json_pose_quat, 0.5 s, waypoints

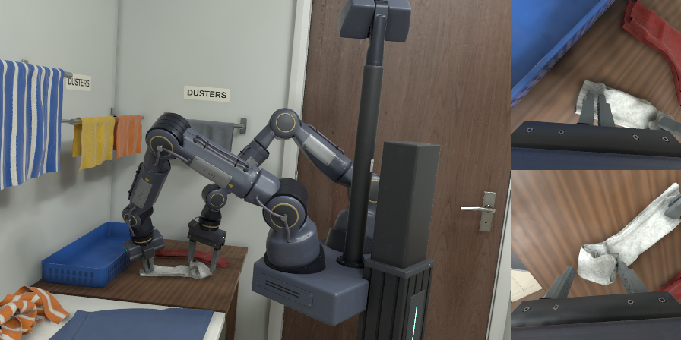R 419 156 42, 12 4 -99, 93 34 13, 72. L 523 284 21, 24 -37 -90, -27 -91 31, 6. Base. Camera -678 1130 552, 67 -73 -13, -73 -68 8
{"right": {"position": [0.419, 0.156, 0.042], "rotation": [0.037, 0.573, 0.817, 0.053], "gripper": 0.072}, "left": {"position": [0.523, 0.284, 0.021], "rotation": [0.176, 0.968, -0.112, 0.143], "gripper": 0.006}, "base": [0.000, 0.000, 0.000]}

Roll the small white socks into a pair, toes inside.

{"right": {"position": [0.418, 0.156, 0.022], "rotation": [0.050, 0.571, 0.817, 0.071]}, "left": {"position": [0.523, 0.283, 0.018], "rotation": [0.176, 0.967, -0.111, 0.143], "gripper": 0.008}}
